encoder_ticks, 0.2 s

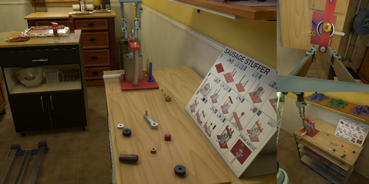R joints -27 42 76 0 62 -63, 834 416 1110, 0 0 -100, -100 0 0, 36. Torso joints 147. Base. Camera 656 -946 1378, 14 90 -41, 99 -16 -1
1736,2525,2912,2046,2753,1335,36,147,0,0,2048

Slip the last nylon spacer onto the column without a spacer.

1736,2520,2904,2046,2766,1335,36,147,0,0,2048
